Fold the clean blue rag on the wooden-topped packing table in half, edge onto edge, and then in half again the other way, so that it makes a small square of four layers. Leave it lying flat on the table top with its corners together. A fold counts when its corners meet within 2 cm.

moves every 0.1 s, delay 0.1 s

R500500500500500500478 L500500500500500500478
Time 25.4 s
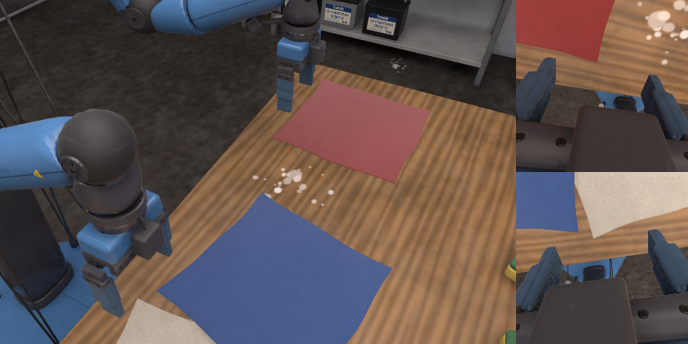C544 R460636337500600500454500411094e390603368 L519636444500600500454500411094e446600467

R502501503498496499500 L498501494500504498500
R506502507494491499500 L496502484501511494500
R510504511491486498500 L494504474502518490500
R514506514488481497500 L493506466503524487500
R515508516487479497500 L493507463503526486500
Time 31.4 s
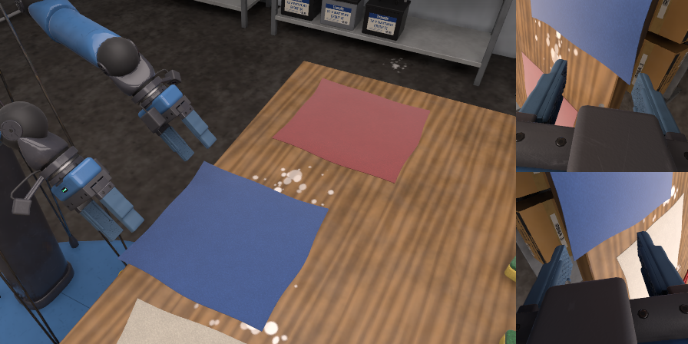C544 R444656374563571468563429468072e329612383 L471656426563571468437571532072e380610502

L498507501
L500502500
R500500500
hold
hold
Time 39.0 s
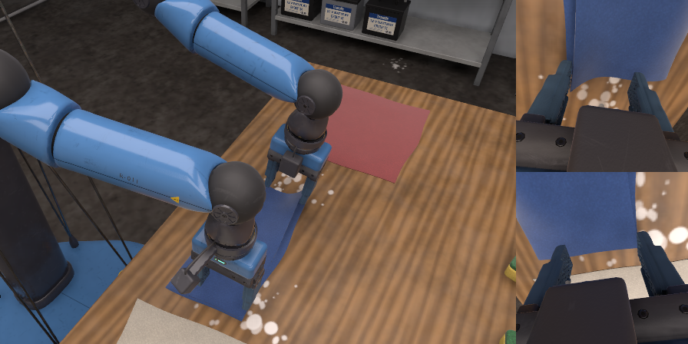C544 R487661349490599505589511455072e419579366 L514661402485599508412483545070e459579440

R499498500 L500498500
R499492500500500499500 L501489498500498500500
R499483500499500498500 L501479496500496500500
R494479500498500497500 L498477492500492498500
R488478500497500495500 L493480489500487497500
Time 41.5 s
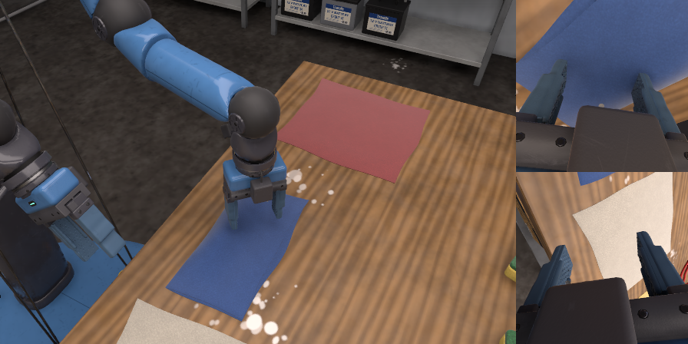C544 R444639351555579472570439464072e338614389 L499663386500600500405500469072e442594441

L501511500500501500500
L500506500500503500500
L500501500500507500500
L499501500500515500500
L500501500500524500500
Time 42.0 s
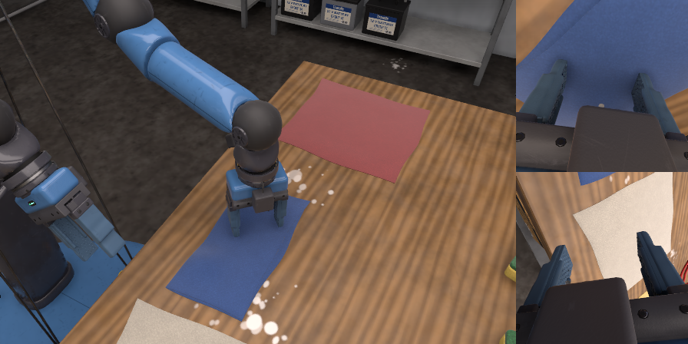C544 R444639351555579472570439464072e338614389 L500668386500600500403500474072e443592440

L500501500500532500500
L500501500500537501500
L499501500500538501500
L499501500500539500500
L499501500500539500500
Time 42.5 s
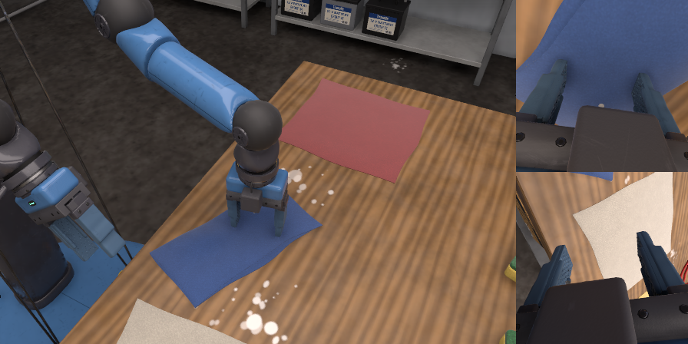C544 R444639351555579472570439464072e338614389 L500668386500600500406500533072e443592440

L499501500500538501500
L499501501500536501500
L499501501500533500500
L499501500500527500500
L499501500501522501500
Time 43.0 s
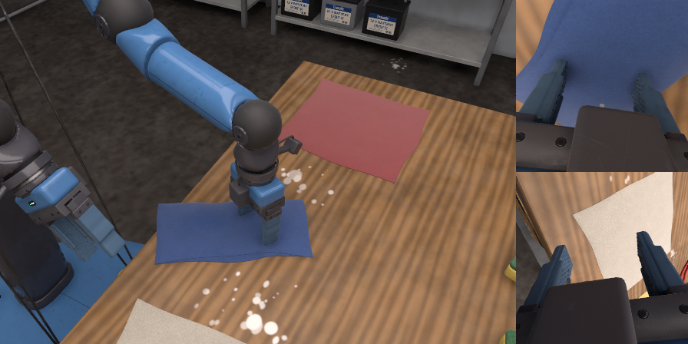C544 R444639351555579472570439464072e338614389 L500668386501600500449501586072e443593441

L499501500501515501500
R500500501 L499501500500509500500
R500503508501499498500 L499496501
R501505517502497496500 L498489502499501500500
R501509529502495494500 L494480507496497498500
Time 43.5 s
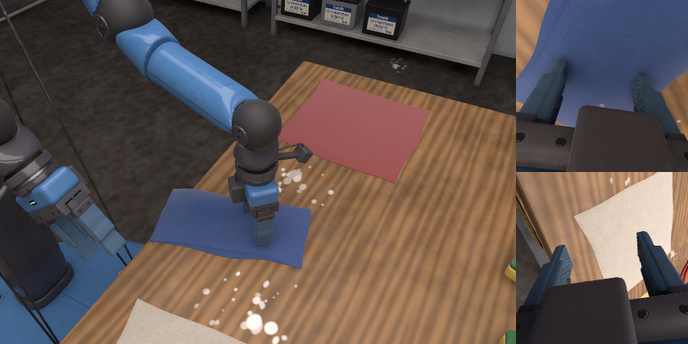C544 R444640352556578473570438464072e337613389 L500667386500600500472500596072e442593441

R501512539503494492500 L488474513493493497500
R501511538503494493500 L484475519491491496500
R502509531503496494500 L482480521489489495500
R503508525503497496500 L481486522488489494500
R503507520502497497500 L482490522488489494500
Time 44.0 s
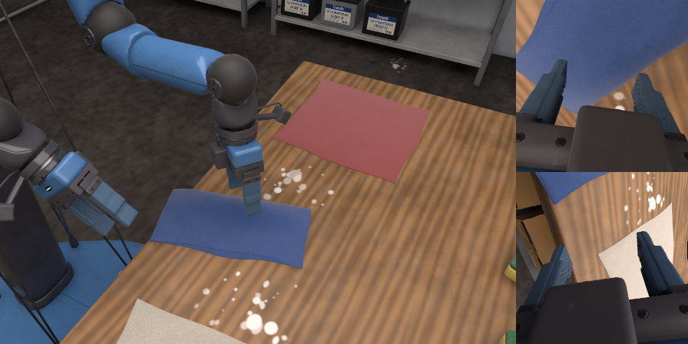C544 R445646370567572482565432467072e327612388 L493655394508599486460516590072e429605455

R504506516501498498500 L482492521487488495500
R503506515501499498500 L482493521487488495500
R503505515501499498500 L481494521488488494500
R503505515 L480495521488488494500
R504505514500499499500 L480497521487489494500
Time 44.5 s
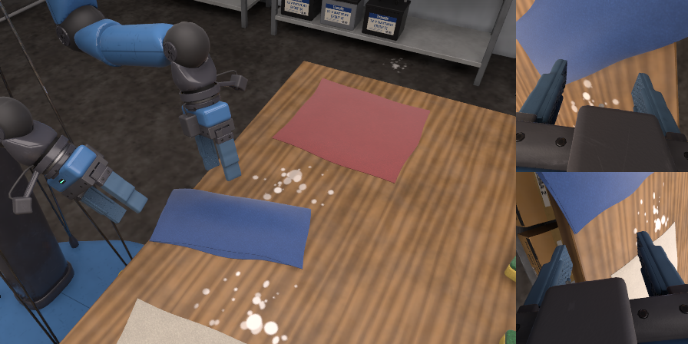C544 R447649380570570486563430467072e326611385 L483650406524591466445541573072e408614475

R505506514 L481499519487489494500
R506507516 L481503517488488494500
R507508518 L480507516488488495500
R507509519 L481512513489490495500
R508509520 L483515510490492495500
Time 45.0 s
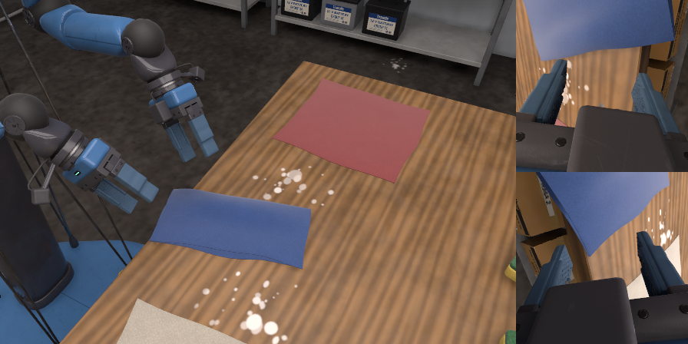C544 R450653388571569487563429468072e330612382 L473650415541579455438561550072e385612493

R508511519 L487516507493494497500
R508511517 L492514504496496498500
R505507510 L496509502498498499500
hold
hold
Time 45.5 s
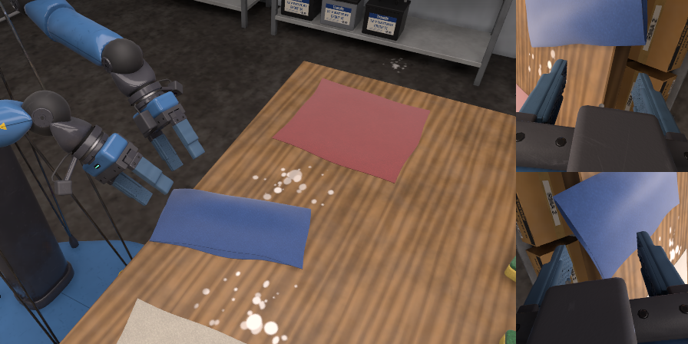C544 R454658398571569486563429468072e336613381 L465658419552570450437570533072e376609502

hold
hold
R502511502 L502511501
R506521504 L505521502
R509524504 L507524502
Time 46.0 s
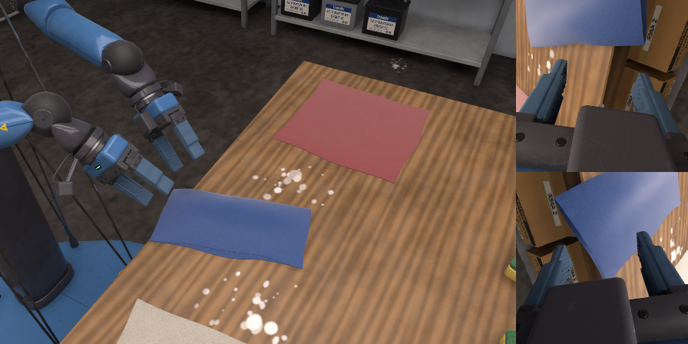C544 R454659398571569487563429468072e337613382 L466659419552569450437571532072e376609502

R511522502 L509522500
R514516498 L514516496
R517508495 L517508493
R513496494 L514495494
R508485496 L509485496
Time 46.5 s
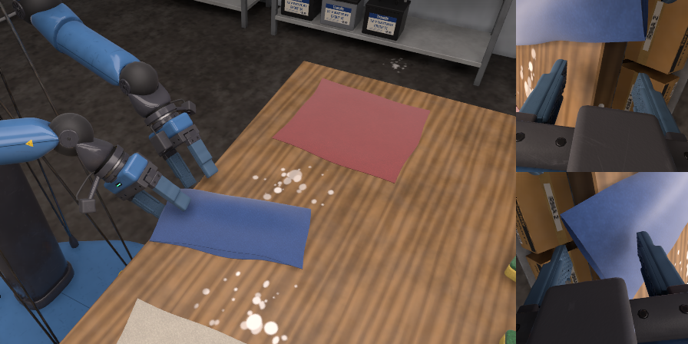C544 R461670398571569487563429468072e345614384 L471670419552569450437571532072e381611496

R504480498 L504481498
R501482500 L500482500
R500489500 L499489500
hold
hold
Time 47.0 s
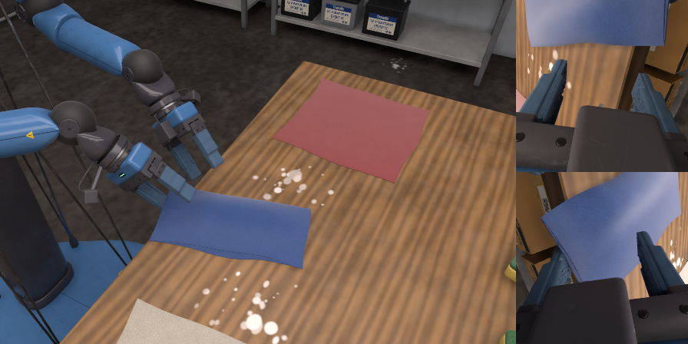C544 R464662397571569487563429468072e345614385 L475662417552569450437570532072e382611495

L501500500
R500500500
R499500500500500500460 L500500500500500500460
R499500500500500500460 L499500500500500500460
R500499500500500500460 L499499500500500500460
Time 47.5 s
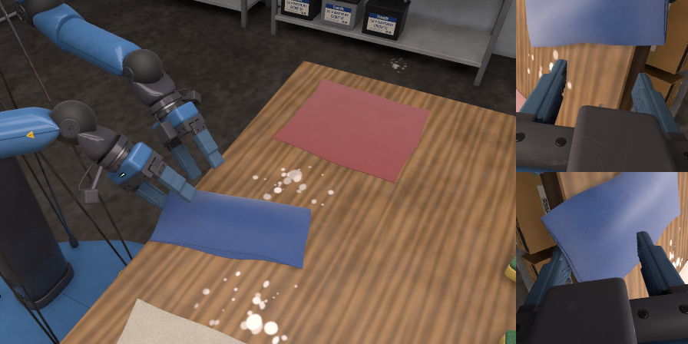C544 R464662397571569487563429468072e345614385 L475662417552569450437570532072e382611495

hold
R500500500
R500500500500500500460 L500500500500500500460
R500500500500500500460 L500500500500500500460
R500500500500500500471 L500500500500500500468
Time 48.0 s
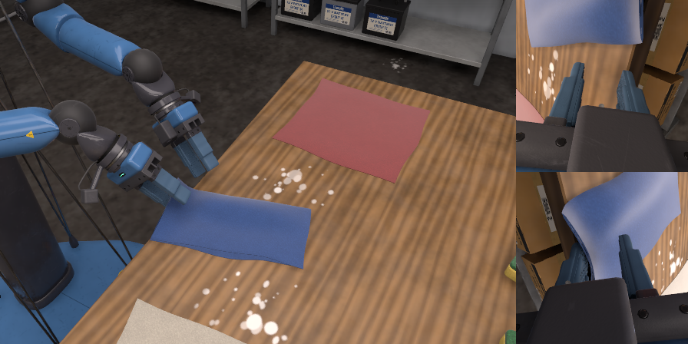C544 R464662397571569487563429468029e345614385 L475662417552569450437570532032e382611495

hold
hold
hold
hold
R499496500501500501500 L500496500500500501500
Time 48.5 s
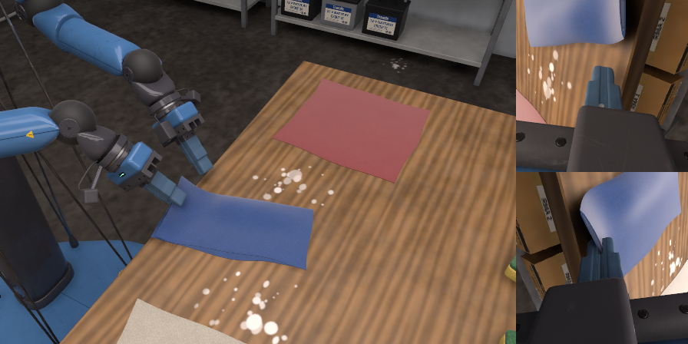C544 R464662397571569487563429468003e345614385 L475662417552569450437570532000e382611495

R499486501502500504500 L499485501502500503500
R499475501504500508500 L499474501504500507500
R501465500506500511500 L501466499506500511500
R504463498506500513500 L503464498507500513500
R506468497506500513500 L506468497506500513500
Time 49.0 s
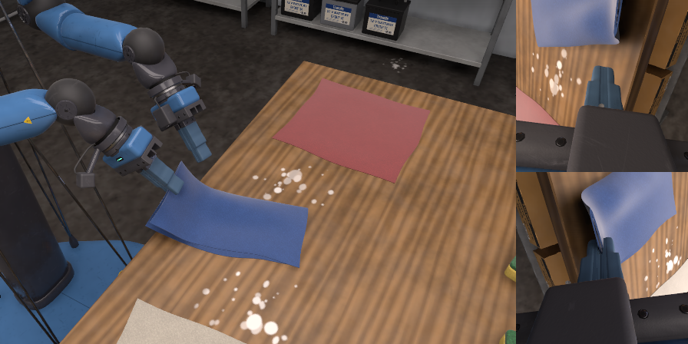C544 R464652397564577491570438464003e349614385 L474652417544577454430562536000e385612492

R508475497506500511500 L507475497505500511500
R507481497504500509500 L507481497505500509500
R505486497503500506500 L505487498504500506500
R502493499 L502493499
R500498500500500501500 L500498500500500501500
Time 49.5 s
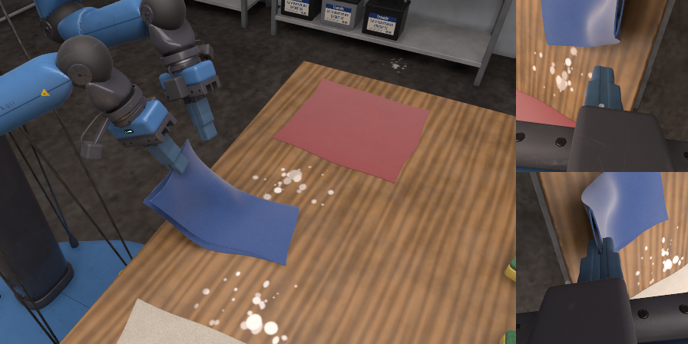C544 R467639395548588499580455459003e363613387 L478639416529588462420544541000e399614482

L499499500
hold
hold
R500500500
hold
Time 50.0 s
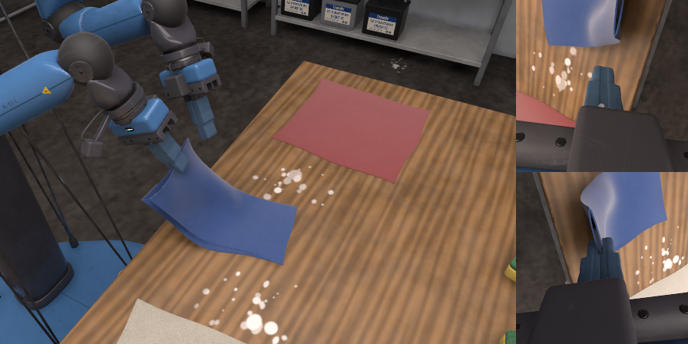C544 R467639395548588499580456459003e364613387 L478639416528588462420544541000e400614481

hold
hold
hold
R499501501500500499500 L504499498501496502540
R498503502 L509499496502491504540
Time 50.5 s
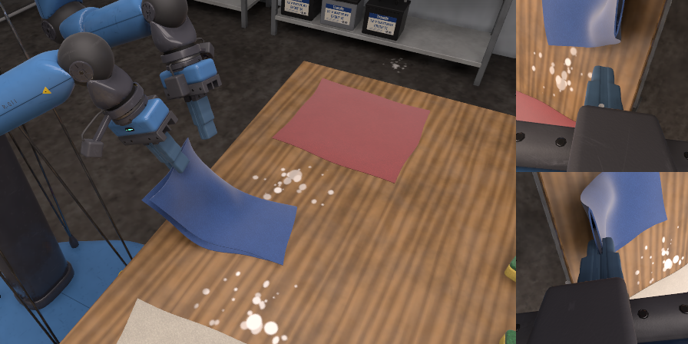C544 R467639395548588499580456459003e364613387 L478639416528588462419543540000e400614481

R497504502499501498500 L512499494502487506540
R497505502498501497500 L514498493503485507540
R496505503498500496500 L514498492504484507540
R496505504498500496500 L513499492503483507540
R496506504498501496500 L512499491503484508538
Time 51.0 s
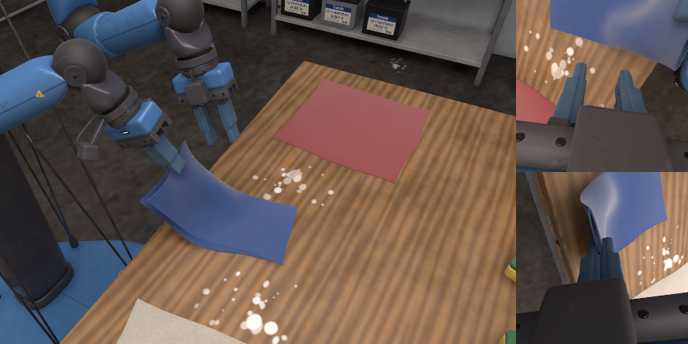C544 R465641397553585496577450460003e359614387 L485638412526593475407531519041e410613473

R495507504498501496500 L511500490503484508500
R495507504498500496500 L510501489503484507500
R495508504498500496500 L509502487503484507500
R495509505498501496500 L507502485503484508500
R495510505498501496500 L505504483503484508500
